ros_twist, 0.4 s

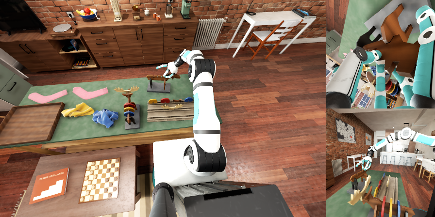R 809 71 192, 12 57 -81, -98 19 -1, 5, tips 0 -11 146, 90 -29 145, 6 8 146, -6 8 146, -89 -29 145. Camera 42 179 896, 51 -6 -86, -11 -99 0

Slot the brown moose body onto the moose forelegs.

twist: {linear: {x: -0.001, y: -0.001, z: -0.053}, angular: {x: 0.00, y: 0.00, z: 0.00}}
gripper: {position: 0.007}
thumb: {thumb_x: 0.000, thumb_y: 0.000, thumb_z: 0.000}
index: {index_x: 0.000, index_y: 0.000, index_z: 0.000}
middle: {middle_x: 0.000, middle_y: 0.000, middle_z: 0.000}
ring: {ring_x: 0.000, ring_y: 0.000, ring_z: 0.000}
little: {little_x: 0.000, little_y: 0.000, little_z: 0.000}
